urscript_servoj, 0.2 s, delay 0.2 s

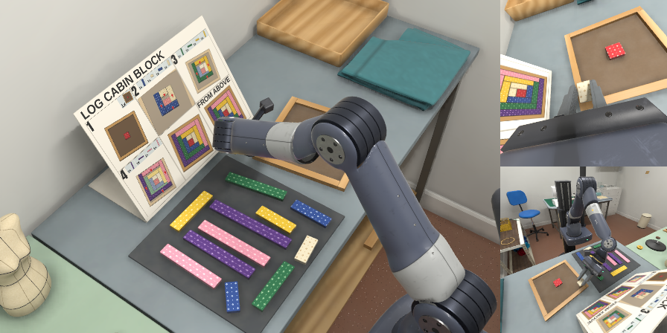R joints 2 50 70 -54 61 -75, 628 -182 64, 14 -71 -69, -98 -19 0, 26. Torso joints 398. Base. Camera 9 586 1083, 43 -49 -75, -76 -64 -2
servoj([0.0436, 0.8707, 1.2180, -0.9428, 1.0576, -1.3165])
rq_move(195)
set_torso([0.398])
set_base([0.000, 0.000, 0.0000])

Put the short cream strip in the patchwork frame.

servoj([0.2138, 0.8292, 1.3147, -1.0099, 0.8845, -1.3791])
rq_move(254)
set_base([0.000, 0.000, -0.0007])
